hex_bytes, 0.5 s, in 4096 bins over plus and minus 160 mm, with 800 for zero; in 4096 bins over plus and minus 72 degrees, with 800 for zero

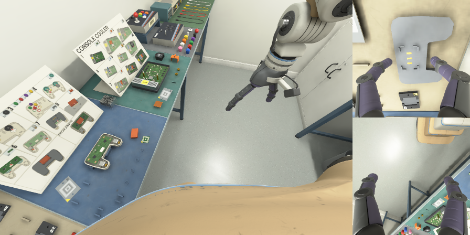R 243 360 295, 0 100 0, -97 0 -25, 126, tips 0 -74 146, 0 74 147. L -707 602 -174, 0 100 0, -97 0 25, 75, tips 0 46 146, 0 -46 147. Base. Camera 630, 0 83 55, 100 0 0

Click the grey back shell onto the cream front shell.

8008008008008008000008008008008008008007FF7F786280080080073D8007BD800800844800800800800
